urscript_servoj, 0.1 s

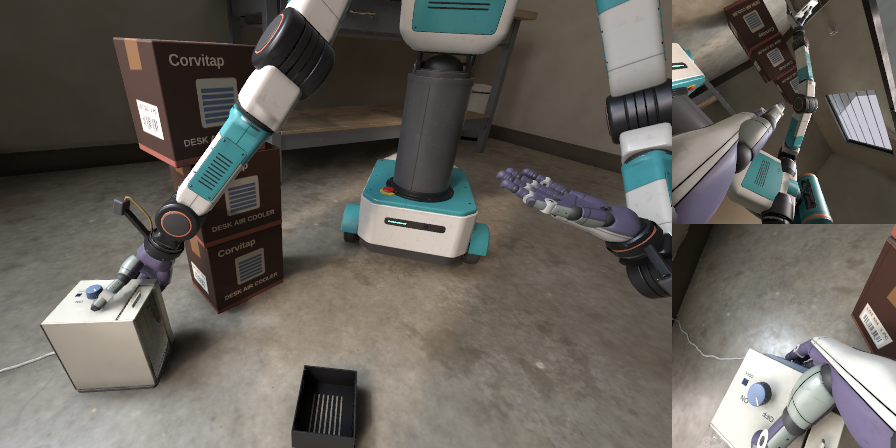R joints 76 3 128 43 -74 -3 102, 586 -529 143, 77 -32 -55, -64 -46 -61, 93, tips 17 -12 120, 21 105 118, 4 109 121, -12 109 117, -28 105 96. L joints 25 31 -20 69 151 -111 77, 420 187 456, 4 -35 93, 33 89 32, 27, tips 56 -104 74, 27 -141 92, 5 -150 97, -17 -142 92, -40 -121 80. Torso joints 9. Camera 919 -44 575, -85 -19 -49, -24 97 5
servoj([1.3341, 0.0579, 2.2398, 0.7505, -1.2933, -0.0542, 1.7762]) # right
rq_move(0) # right
set_thumb([0.017, -0.012, 0.120]) # right
set_index([0.021, 0.105, 0.118]) # right
set_middle([0.004, 0.109, 0.121]) # right
set_ring([-0.012, 0.109, 0.117]) # right
set_little([-0.028, 0.105, 0.096]) # right
servoj([0.4406, 0.5394, -0.3506, 1.2052, 2.6291, -1.9294, 1.3413]) # left
rq_move(182) # left
set_thumb([0.056, -0.104, 0.074]) # left
set_index([0.027, -0.141, 0.092]) # left
set_middle([0.005, -0.150, 0.097]) # left
set_ring([-0.017, -0.142, 0.092]) # left
set_little([-0.040, -0.121, 0.080]) # left
set_torso([0.009])

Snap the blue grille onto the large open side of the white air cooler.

servoj([1.3833, 0.0930, 2.3872, 0.7549, -1.3062, 0.0029, 1.6307]) # right
set_thumb([0.015, -0.015, 0.120]) # right
set_index([0.021, 0.107, 0.117]) # right
set_ring([-0.012, 0.110, 0.117]) # right
set_little([-0.029, 0.105, 0.096]) # right
servoj([0.4403, 0.5404, -0.3498, 1.2091, 2.6302, -1.9276, 1.3430]) # left
set_thumb([0.055, -0.104, 0.074]) # left
set_middle([0.005, -0.149, 0.098]) # left
set_little([-0.040, -0.120, 0.080]) # left
